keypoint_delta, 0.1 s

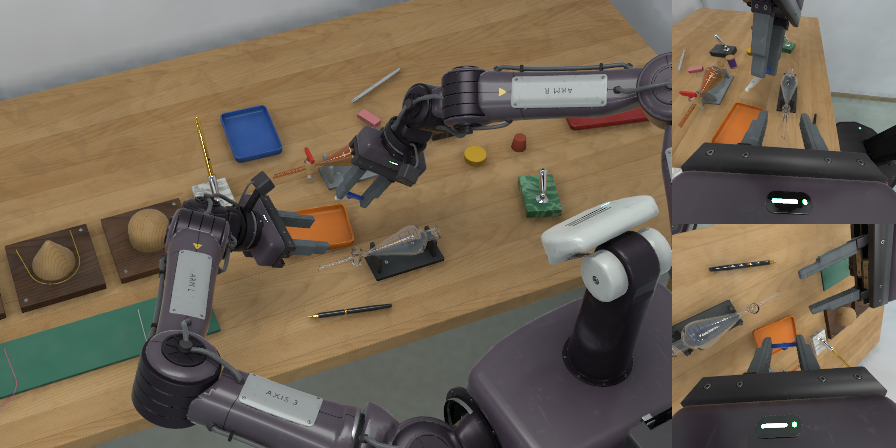R 36 1315 1206, -53 85 -6, -85 -53 -6, 34. L -30 1333 1137, 76 53 37, 42 4 -91, 46. Camera 1467, 0 75 66, 100 0 0

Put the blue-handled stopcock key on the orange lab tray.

R498502500492494511510505499 L484484491501497506499496505
